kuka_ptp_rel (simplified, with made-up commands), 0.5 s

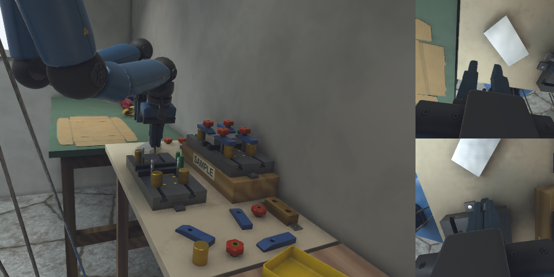R joints -44 17 79 9 -87 -45, 412 151 776, 0 21 -98, 100 -1 0, 6. L joints 14 -3 113 0 -110 -15, 401 296 820, 0 0 -100, -1 -100 0, 23. Torso joints 671. Base. Camera 141 -702 1046, 45 85 -27, 89 -45 8

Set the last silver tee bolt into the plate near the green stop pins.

R: PTP_REL {A1 1.04, A2 -1.22, A3 1.72, A4 0.25, A5 -0.77, A6 -1.84}
R: GRIP(0.0)
